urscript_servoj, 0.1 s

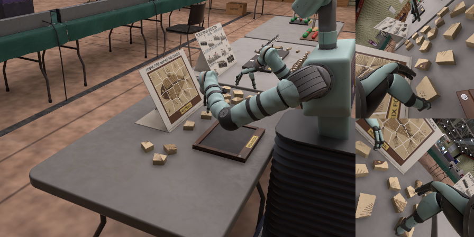R joints 20 26 9 133 68 -130 66, 451 -301 105, 0 0 -100, 100 -9 0, 81, tips 13 -10 103, 18 89 104, 3 90 105. L joints 61 16 -39 79 73 -81 13, 557 -55 52, 0 -1 -100, -47 88 -1, 66, tips 13 0 105, 17 -79 105, 3 -78 106. Torso joints 182. Base. Camera -55 1443 771, 41 -80 -44, -88 -47 2
servoj([0.3411, 0.4487, 0.1566, 2.3196, 1.1872, -2.2764, 1.1440]) # right
rq_move(0) # right
set_thumb([0.013, -0.010, 0.103]) # right
set_index([0.018, 0.089, 0.104]) # right
set_middle([0.003, 0.090, 0.105]) # right
servoj([1.0672, 0.2753, -0.6806, 1.3802, 1.2670, -1.4060, 0.2303]) # left
rq_move(47) # left
set_thumb([0.013, 0.000, 0.105]) # left
set_index([0.017, -0.079, 0.105]) # left
set_middle([0.003, -0.078, 0.106]) # left
set_torso([0.182])
set_base([0.000, 0.000, 0.0000])

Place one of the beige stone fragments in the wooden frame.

servoj([1.0547, 0.2677, -0.6868, 1.3599, 1.2560, -1.3841, 0.2044]) # left
set_middle([0.003, -0.079, 0.106]) # left
set_base([0.000, 0.000, -0.0001])
